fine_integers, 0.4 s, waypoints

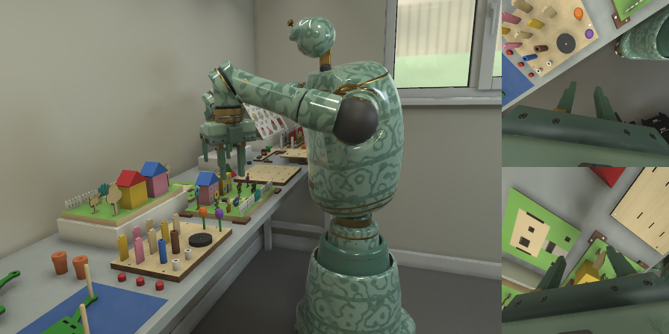R 478 -139 109, 1 0 -100, -96 -28 -1, 76. L 453 381 187, 0 0 -100, -97 -26 0, 34. Base. Camera 499 1231 420, -10 -96 -25, -99 12 -5
47787,-13904,10918,-25086,18745,-149,7612,45323,38062,18711,-24876,19130,18,3379,0,0,0

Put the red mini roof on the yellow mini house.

45614,-24257,8882,-28599,12830,-102,7612,45311,38025,18731,-24865,19122,32,3379,-1,-3,3
